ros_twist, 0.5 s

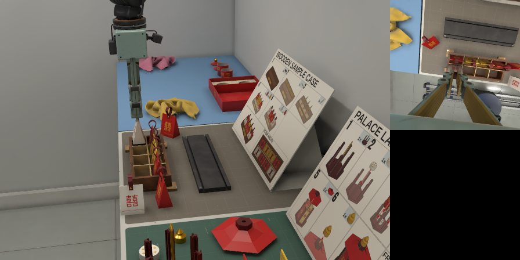R 658 548 145, 0 0 -100, 0 -100 0, 10. Camera 644 -803 651, 12 91 -40, 99 -15 -3

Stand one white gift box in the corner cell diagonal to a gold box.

twist: {linear: {x: 0.001, y: 0.000, z: -0.057}, angular: {x: 0.00, y: 0.00, z: 0.00}}
gripper: {position: 0.009}
